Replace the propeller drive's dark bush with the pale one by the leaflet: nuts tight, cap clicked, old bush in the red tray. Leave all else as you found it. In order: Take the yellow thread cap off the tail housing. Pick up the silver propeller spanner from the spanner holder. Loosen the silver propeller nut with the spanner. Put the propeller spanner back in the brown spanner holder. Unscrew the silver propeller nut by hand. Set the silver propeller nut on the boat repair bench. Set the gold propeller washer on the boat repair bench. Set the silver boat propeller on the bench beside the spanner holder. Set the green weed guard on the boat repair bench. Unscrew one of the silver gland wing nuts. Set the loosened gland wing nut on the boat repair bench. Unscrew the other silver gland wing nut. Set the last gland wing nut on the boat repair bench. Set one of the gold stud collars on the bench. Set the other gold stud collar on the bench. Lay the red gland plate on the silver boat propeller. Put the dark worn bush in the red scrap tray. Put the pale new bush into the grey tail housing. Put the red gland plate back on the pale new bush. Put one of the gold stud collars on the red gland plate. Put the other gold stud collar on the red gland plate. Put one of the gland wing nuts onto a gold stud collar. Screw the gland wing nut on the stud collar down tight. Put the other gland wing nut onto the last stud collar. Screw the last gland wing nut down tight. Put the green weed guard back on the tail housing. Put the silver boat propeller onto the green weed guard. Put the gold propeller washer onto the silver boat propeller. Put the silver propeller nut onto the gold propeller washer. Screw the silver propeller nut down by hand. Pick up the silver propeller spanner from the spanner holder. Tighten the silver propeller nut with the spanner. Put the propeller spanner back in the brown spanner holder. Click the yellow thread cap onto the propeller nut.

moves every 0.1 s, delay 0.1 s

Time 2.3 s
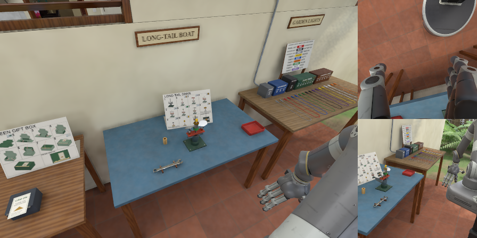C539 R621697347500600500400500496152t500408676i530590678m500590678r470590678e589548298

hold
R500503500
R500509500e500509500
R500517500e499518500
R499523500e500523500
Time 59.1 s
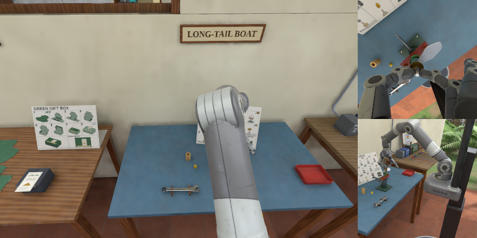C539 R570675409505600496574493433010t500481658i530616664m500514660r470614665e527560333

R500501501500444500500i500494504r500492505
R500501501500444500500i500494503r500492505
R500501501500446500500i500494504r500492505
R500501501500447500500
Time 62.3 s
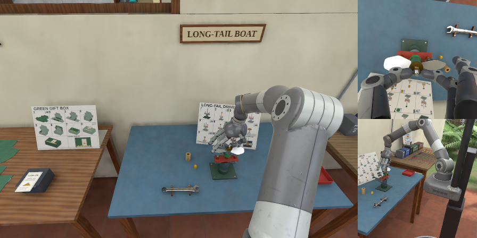C539 R569675409493600500400493503019t500477658i530597676m500519660r470597676e568555325

R500500501500551500500i500515489r500515490
R501500500500551500500i500514490r500511492
R500500500500550500500i500511492r500509492
R500499500500550500500i500507495
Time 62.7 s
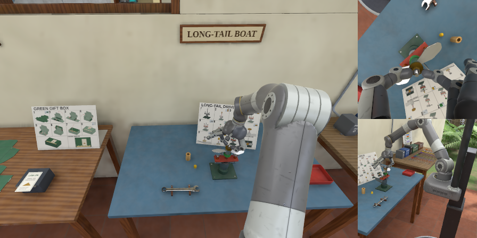C539 R569675410495600505432493573019t500478658i530618663m500520660r470619662e560552324

R500500500500551500500r500505496
R500500500500551500500i500501499
R500500500500551499500
R500499500500551499500r500505496
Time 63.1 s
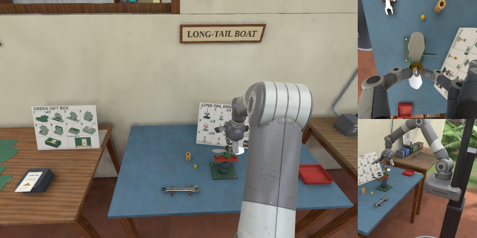C539 R569675410500600507503493600019t500478658i530624658m500520660r470621660e551551325

R500500499500551500500
R500500499500552500500r500502498
R500500500500553500500
R500500500500553500500
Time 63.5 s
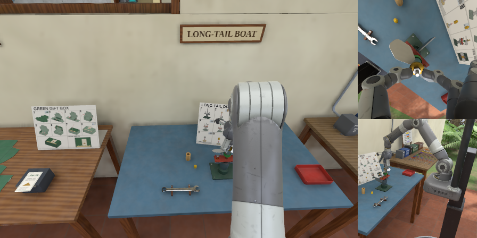C539 R570675409505600505574493567019t500478658i530625657m500520660r470625657e541552327

R500500500500554500500
R500501499500555500500
R500501500499555500500
R500500500499555500500
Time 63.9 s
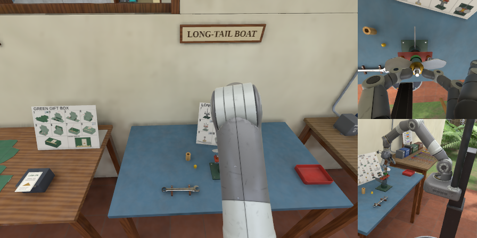C539 R570675409506600500599494489019t500478658i530625657m500520660r470625657e532556330

R500500500500555499500
R499500499500555499500
R499500500500556500500
R500501500500556500500
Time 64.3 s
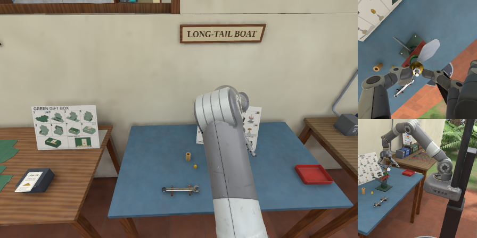C539 R569675409505600495565493425019t500478658i530625657m500520660r470625657e524562335

R501501500500540500500
R500500500500517500500
hold
hold
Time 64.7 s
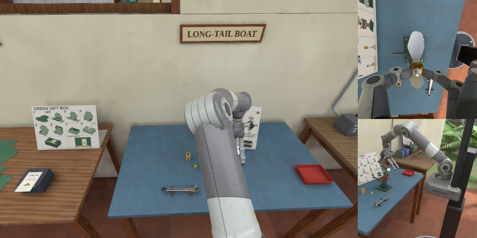C539 R569675409500600493501493400019t500478658i530625657m500520660r470625657e520567337

Rt500505500m500495500
hold
Rt500505500m500495500
Rt500499500m500494500
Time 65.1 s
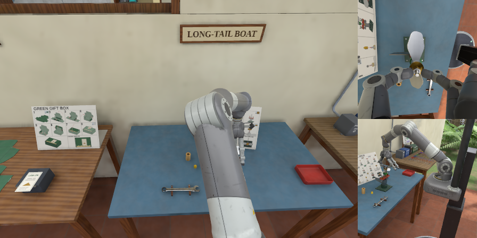C539 R569675409500600493502493400013t500480658i530625657m500517660r470625657e520567337

Rt500499499m500499499
Rt500501499i500498501m500496498r500498502
R500500500500495500500t500503498i500495504m500496497r500494505
R500500500500474500500i500493506r500493506
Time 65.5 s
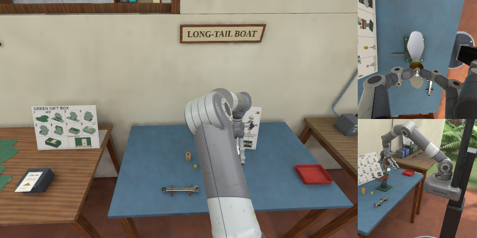C539 R569675409500600493502493400011t500480658i530624657m500515660r470625657e520566337

R501500500500453500500t500503498i500493506m500496498r500493505
R501500500500444500500t500503499i500492506r500493506
R500500501500443500500i500493505r500493505
R500500501500443500500t500504499i500493505m500495498r500492505
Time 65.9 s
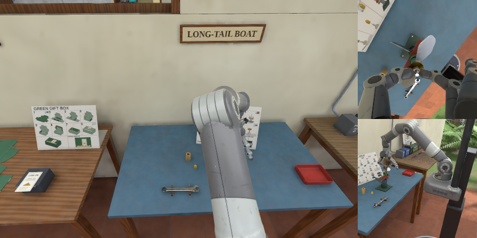C539 R569675409504600495558493419010t500481657i530616664m500514660r470617664e525562335

R500500501500444500500i500492505m500493497r500497502
R500500501500444500500t500504498i500492505r500501499
R500501501500444500500i500492505m500492496r500504497
R500501501500445500500t500504498i500492504r500502498
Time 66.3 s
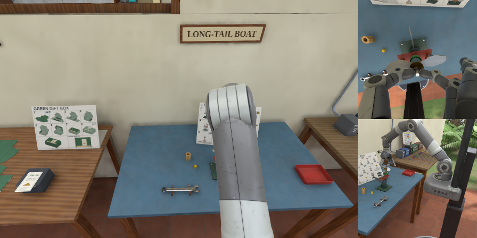C539 R570674409507600500599493493010t500482658i530607670m500515660r470607671e532556331

R500501501500446500500i500493504
R500501501500448500500
R499501501500449500500i500495502r500504497
R499501501500449501500
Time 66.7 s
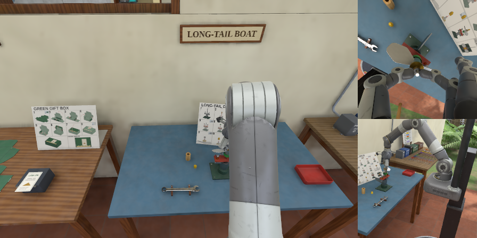C539 R570674410505600505572493569010t500481657i530599675m500515660r470603673e541552327

R499501501499449501500
R499501501500449500500
R499501500500449500500
R499501500500449500500
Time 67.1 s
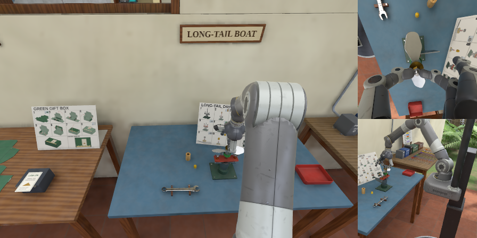C539 R569674410500600507501493600010t500481658i530595676m500514660r470602674e551551324

R499501500500449500500
R499501500500449500500
R499501500499449501500
R499501500499449501500
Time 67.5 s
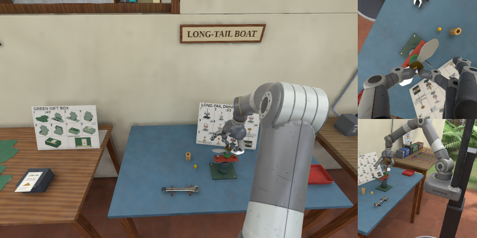C539 R569674410496600506430493571010t500481658i530595676m500514660r470602674e560552324

R499501500500449500500
R499501500500449500500
R499501500500449500500
R500501500500450500500
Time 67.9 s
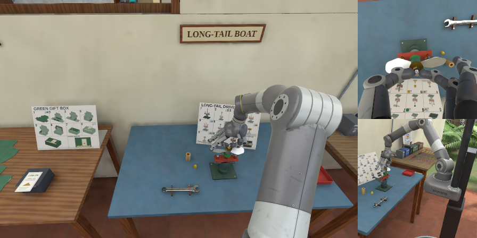C539 R569674409493600500400493499010t500481658i530595676m500514660r470602674e568555325

R500501500500463500500
R500501500500484500500
hold
hold
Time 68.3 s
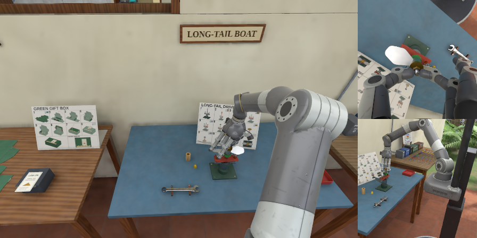C539 R569674409494600497415493448010t500481658i530595676m500514660r470602674e572557325

Rt500504499m500495498r500504498
R500501500499502500500t500501499m500498499r500501499
R499501500499503500500t500499500m500501500r500501500
R499501500500507500500t500497500m500502500r500499501
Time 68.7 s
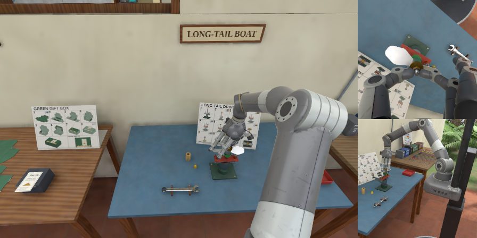C539 R569674409494600497414493449010t500481658i530595676m500514660r470603673e571557325

R500501500500524500500t500496500m500504500r500496503
R500501500500542500500t500496500m500504500r500497502
R500500500500550500500i500505498m500504500r500504498
R500499500500551500500t500499500i500507497r500507496
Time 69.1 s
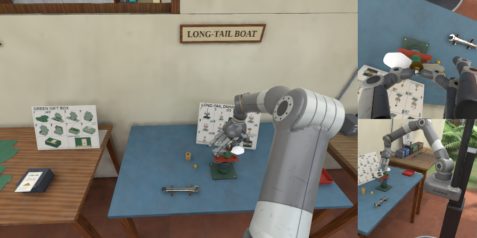C539 R569675409493600498404493474015t500478658i530595676m500516660r470602674e569556325

R500499500500551500500t500501500i500514492r500510493
R500499501500551500500i500516490r500514490
R500500500500551500500i500518488r500510493
R501500500500551500500i500515489r500511491
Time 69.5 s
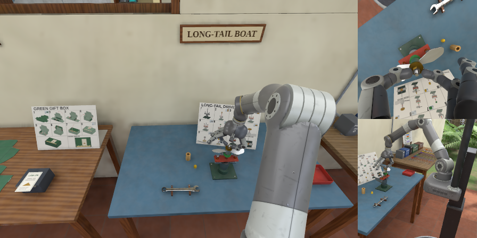C539 R569674410494600504419493558019t500477658i530607669m500519660r470610669e562553324

R501500500500550500500r500508493
R500500500500550500500i500506495r500505496
R500500500500551499500i500504497r500507494
R500499499500551499500r500505496
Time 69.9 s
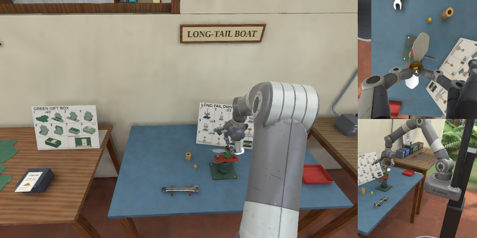C539 R569675410498600507483493598018t500478658i530622659m500520660r470618663e554551324

R500500500500551500500r500504496
R500500500500551500500
R500500500500552500500r500502498
R500500500500553500500r500504496
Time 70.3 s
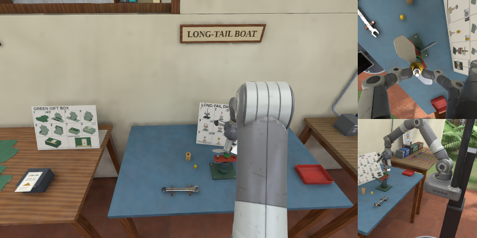C539 R570675410503600506550493586018t500478658i530625657m500520660r470622659e544552326

R500500499500553500500
R500500499500554499500
R500500500499555499500r500503497
R499501500500555500500
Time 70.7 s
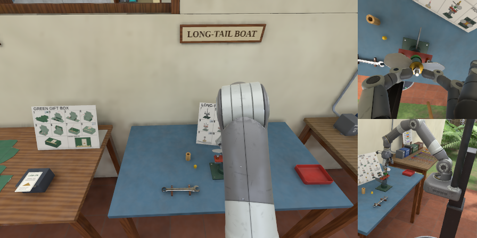C539 R570674409507600501599493511018t500478658i530625657m500520660r470622660e534555329

R500501500500555500500
R500500499500556500500
R499500499500556500500r500503497e481516510
R499500500500555500500
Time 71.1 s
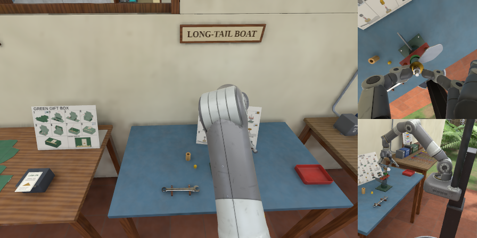C539 R570674409505600496573493432018t500478658i530625657m500520660r470621660e527560334

R500500501500555500500
R501500500499540500500r500503497
R500500500499517500500
R499501500500503500500r500503497
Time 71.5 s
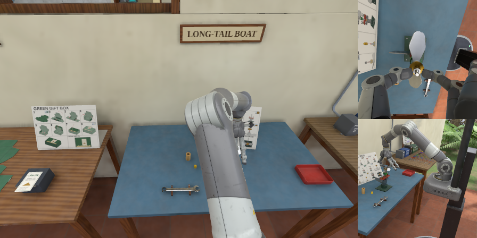C539 R569674409501600493509493401018t500478658i530625657m500520660r470620661e520567337

Rr500503497
Rt500501500m500499500r500506495
R501499500t500505500m500495500
hold
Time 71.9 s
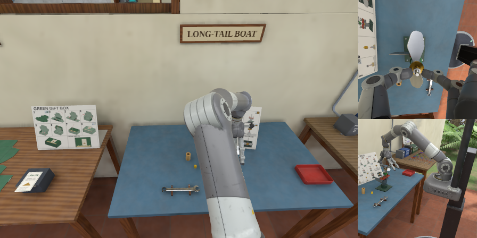C539 R569674409500600493502493400018t500478658i530625657m500520660r470618663e520567337

Rm500495500
Rt500499500m500495500
Rt500499500m500499500
Rt500501499i500498502m500497498r500499501
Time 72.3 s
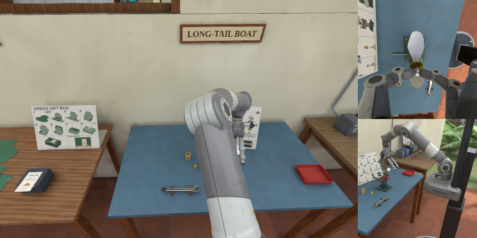C539 R569674409500600493502493400011t500481658i530625657m500515660r470624657e520567337

Rt500503498i500494505m500496497r500496503
Rt500504499i500493506m500495498r500494505
R500501500500486500500i500494505r500494505
R500501500500464500500t500503499i500493505r500492506
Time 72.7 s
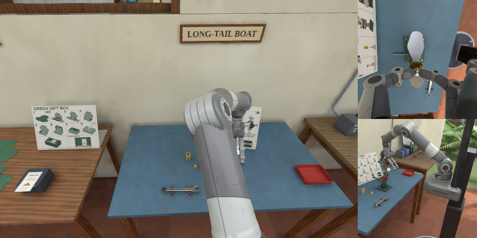C539 R569674409500600493505493400010t500481658i530619662m500514660r470620661e520567337

R500501500500451500500i500494504
R500501500500447500500i500495504
R500501500500447500500i500494504r500495503
R500501500500447500500r500495503
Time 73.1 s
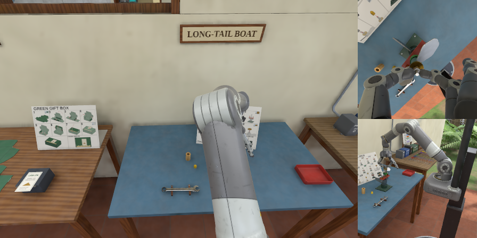C539 R570674409505600495571493430010t500481658i530613666m500515660r470613666e525562335

R500501500500447500500i500498501
R500501500500448500500i500498501
R500501500500448500500
R500501500500447500500
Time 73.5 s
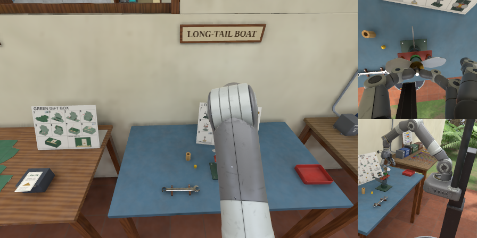C539 R570674409507600500599493493010t500481658i530609669m500515660r470609669e531556330

R500501501500448500500
R499501501500448500500
R499501500500448501500
R499501500500448501500
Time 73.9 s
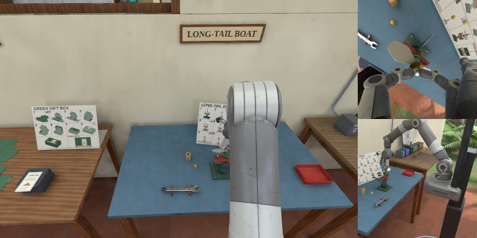C539 R570674410505600506566492575010t500481658i530608669m500514660r470609669e540552327

R499501500500448500500
R499501500500449500500
R499501500499450500500
R499501500499450500500m500495497r500498501
